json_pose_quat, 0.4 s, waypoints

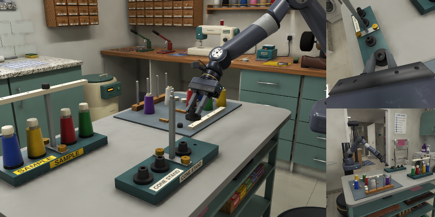R 482 495 940, 9 67 -74, 99 -13 0, 31. Base. Camera -28 1376 1274, 56 -77 -31, -81 -59 -1
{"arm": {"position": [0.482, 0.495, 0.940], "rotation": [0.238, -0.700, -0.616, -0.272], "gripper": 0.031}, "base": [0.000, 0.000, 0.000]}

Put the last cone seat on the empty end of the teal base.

{"arm": {"position": [0.450, 0.534, 0.899], "rotation": [0.253, -0.674, -0.643, -0.262], "gripper": 0.000}}
